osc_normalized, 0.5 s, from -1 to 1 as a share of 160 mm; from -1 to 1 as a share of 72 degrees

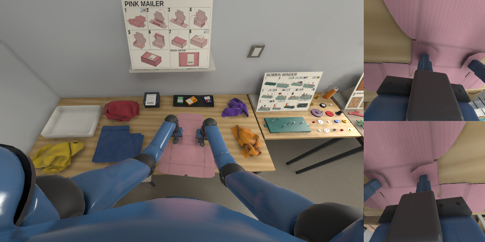R 540 -77 21, 1 15 -99, -1 -99 -15, 0. L 543 77 19, 0 -14 -99, -1 -99 14, 0. Base. Camera 98 7 918, 55 5 -83, 9 -100 0

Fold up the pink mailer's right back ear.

[0.014, 0.004, -0.008, 0.000, 0.000, 0.000, 0.97, 0.000, 0.000, 0.000, 0.000, 0.000, 0.000, 0.99, 0.000, 0.000, 0.000]
